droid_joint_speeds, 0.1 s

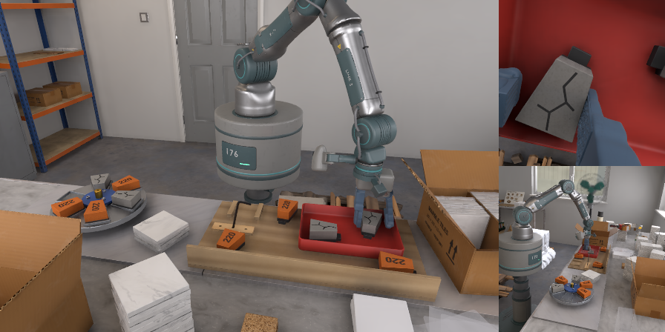R joints -57 51 96 0 32 -140, 345 488 832, 0 1 -100, 29 -96 -1, 60. Torso joints 229. Base. Camera 1157 610 1353, -79 -44 -42, -49 87 -1

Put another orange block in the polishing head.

[0.01, -0.09, 0.04, 0.00, 0.06, -0.01, 0.27, 0.000, 0.000, 0.000, 0.00]
